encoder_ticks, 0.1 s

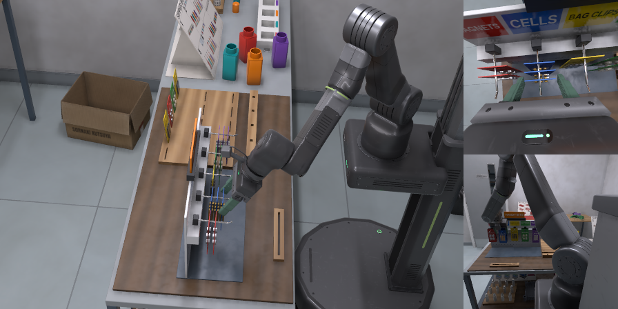R joints -51 44 88 -41 35 81, 540 382 190, 50 2 -87, 2 -100 -1, 68. Torso joints 502. Base. Camera 491 1485 1375, 3 -73 -68, -100 -7 4
1468,2543,3049,1582,2446,2974,68,502,0,0,2048

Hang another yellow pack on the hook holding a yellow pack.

1464,2535,3052,1587,2451,2972,68,503,0,0,2048
